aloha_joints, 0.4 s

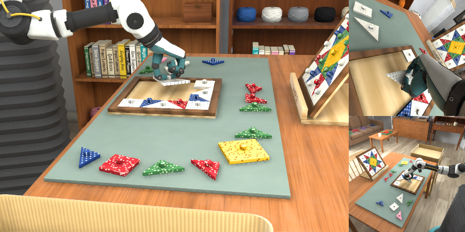R joints 15 32 86 44 -65 -21, 508 -404 53, 0 -1 -100, 96 29 0, 4, tips 18 32 106, 19 57 108, 6 44 68, -10 42 60, -21 40 54. Torso joints 361. Base. Camera 333 -1500 414, 15 91 -39, 98 -18 -3
[0.257, 0.563, 1.509, 0.763, -1.137, -0.361, 0.04, 0.018, 0.032, 0.106, 0.019, 0.057, 0.108, 0.006, 0.044, 0.068, -0.010, 0.042, 0.060, -0.021, 0.040, 0.054, 0.361, 0.000, 0.000, 0.000]

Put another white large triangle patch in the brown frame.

[0.372, 0.395, 1.452, 0.708, -1.249, -0.549, 0.02, 0.018, 0.032, 0.106, 0.019, 0.055, 0.107, 0.006, 0.044, 0.068, -0.010, 0.042, 0.060, -0.021, 0.040, 0.054, 0.361, 0.000, 0.000, 0.000]
